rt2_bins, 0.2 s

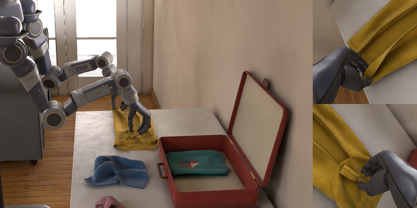R 538 -103 44, -23 -6 -97, 94 25 -23, 20, tips 16 28 125, 21 64 125, 4 63 125, -12 63 121, -28 65 109. L 474 189 29, -24 0 -97, -97 -3 24, 19, tips 15 -29 125, 21 -63 125, 4 -63 125, -13 -64 121, -28 -66 109. Base. Camera 420 -1970 858, 10 93 -35, 99 -10 2

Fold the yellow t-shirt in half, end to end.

0 128 128 129 131 118 128 188 128 127 128 128 130 128 128 129 128 128 130 128 128 130 128 128 128 129 128 117 128 190 129 130 127 128 126 128 128 126 128 128 126 128 128 126 128 128 128 128
